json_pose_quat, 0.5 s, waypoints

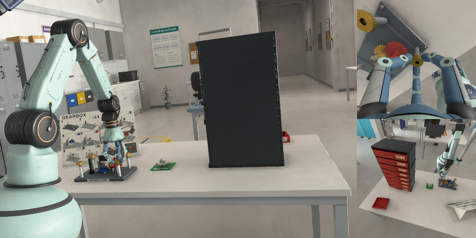R 374 132 91, 0 0 -100, -79 -61 0, 23, tips 0 -18 146, 17 10 146, -17 10 146. Base. Camera -524 -1008 472, 75 64 -16, 63 -77 -12
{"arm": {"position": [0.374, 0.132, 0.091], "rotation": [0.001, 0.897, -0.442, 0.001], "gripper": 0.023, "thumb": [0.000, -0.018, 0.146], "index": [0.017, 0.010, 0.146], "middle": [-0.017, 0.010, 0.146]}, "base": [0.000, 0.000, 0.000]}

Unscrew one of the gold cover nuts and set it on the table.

{"arm": {"rotation": [0.004, 0.989, -0.145, -0.003], "gripper": 0.005, "thumb": [0.000, 0.002, 0.135], "index": [-0.009, -0.005, 0.129], "middle": [0.008, -0.004, 0.129]}}
